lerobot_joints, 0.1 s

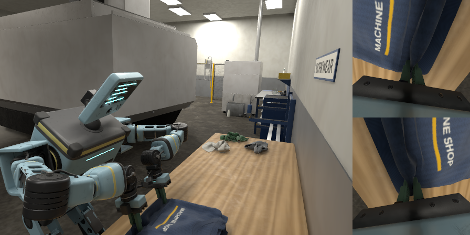R joints 132 30 -107 128 74 -77 9, 426 -93 863, 28 0 -96, 96 2 28, 10. L joints 124 33 -99 129 70 -85 8, 428 106 864, 30 2 -95, -95 -1 -30, 7. Torso joints 360. Base. Camera 865 -717 1449, -41 89 -20, 91 42 2
{"right_j1.pos": 131.6, "right_j2.pos": 29.8, "right_j3.pos": -107.2, "right_j4.pos": 127.8, "right_j5.pos": 74.2, "right_j6.pos": -77.1, "right_j7.pos": 9.5, "right_grip.pos": 9, "left_j1.pos": 124.0, "left_j2.pos": 33.1, "left_j3.pos": -99.4, "left_j4.pos": 129.0, "left_j5.pos": 70.4, "left_j6.pos": -85.3, "left_j7.pos": 8.3, "left_grip.pos": 6, "t1.pos": 360.5, "forward.pos": 0.0, "left.pos": 0.0, "turn_left.pos": 0.0}

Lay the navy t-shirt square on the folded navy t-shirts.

{"right_j1.pos": 131.5, "right_j2.pos": 29.6, "right_j3.pos": -107.3, "right_j4.pos": 127.6, "right_j5.pos": 74.5, "right_j6.pos": -77.2, "right_j7.pos": 9.3, "right_grip.pos": 23, "left_j1.pos": 123.9, "left_j2.pos": 33.5, "left_j3.pos": -99.3, "left_j4.pos": 129.0, "left_j5.pos": 70.7, "left_j6.pos": -84.9, "left_j7.pos": 8.0, "left_grip.pos": 18, "t1.pos": 360.4, "forward.pos": 0.0, "left.pos": 0.0, "turn_left.pos": 0.0}
